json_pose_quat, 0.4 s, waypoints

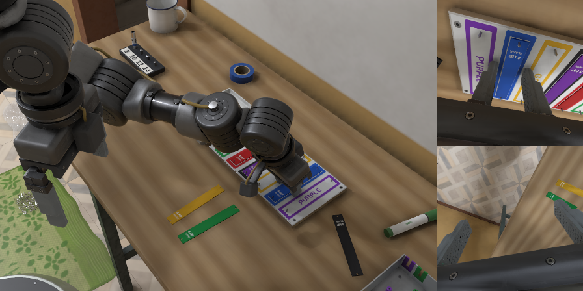R 457 8 274, 0 0 -100, 0 100 0, 110. L 710 280 26, 21 28 -94, -80 61 0, 32. Camera 734 -327 746, -18 67 -72, 97 26 0
{"right": {"position": [0.457, 0.008, 0.274], "rotation": [0.000, 0.000, -1.000, 0.000], "gripper": 0.110}, "left": {"position": [0.710, 0.280, 0.026], "rotation": [0.160, -0.437, 0.882, 0.078], "gripper": 0.032}}

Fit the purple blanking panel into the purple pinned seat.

{"left": {"position": [0.688, 0.291, 0.057], "rotation": [0.156, -0.437, 0.882, 0.079]}}
